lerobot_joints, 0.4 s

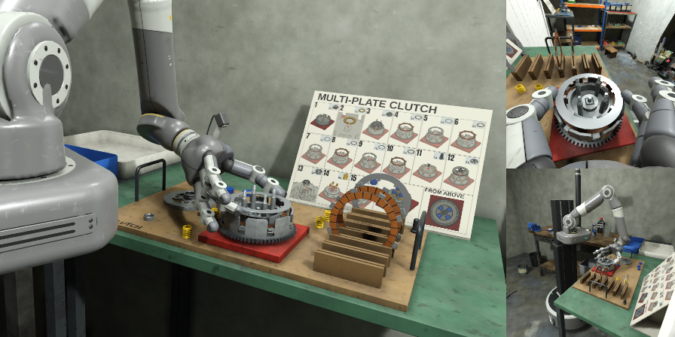R joints -37 48 2 113 -87 94 -136, 489 46 89, 19 -91 -37, -98 -20 0, 114, tips 0 -71 176, 30 106 171, 0 66 178, -30 106 170. Torso joints 782. Camera -69 -545 360, 66 71 -25, 74 -66 7
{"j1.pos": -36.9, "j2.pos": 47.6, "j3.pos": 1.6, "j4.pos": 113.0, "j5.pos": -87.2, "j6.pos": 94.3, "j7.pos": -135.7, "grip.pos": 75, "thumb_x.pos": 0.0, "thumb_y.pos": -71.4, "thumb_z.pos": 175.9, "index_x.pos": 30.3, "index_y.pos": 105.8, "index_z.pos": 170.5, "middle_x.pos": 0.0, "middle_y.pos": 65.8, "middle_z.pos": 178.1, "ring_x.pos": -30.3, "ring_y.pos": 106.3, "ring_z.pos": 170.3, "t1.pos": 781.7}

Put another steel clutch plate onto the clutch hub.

{"j1.pos": -36.9, "j2.pos": 47.5, "j3.pos": 1.6, "j4.pos": 113.0, "j5.pos": -87.2, "j6.pos": 94.3, "j7.pos": -135.9, "grip.pos": 79, "thumb_x.pos": 0.0, "thumb_y.pos": -76.0, "thumb_z.pos": 175.7, "index_x.pos": 30.3, "index_y.pos": 106.8, "index_z.pos": 170.6, "middle_x.pos": 0.0, "middle_y.pos": 69.5, "middle_z.pos": 177.9, "ring_x.pos": -30.3, "ring_y.pos": 106.8, "ring_z.pos": 170.6, "t1.pos": 781.7}
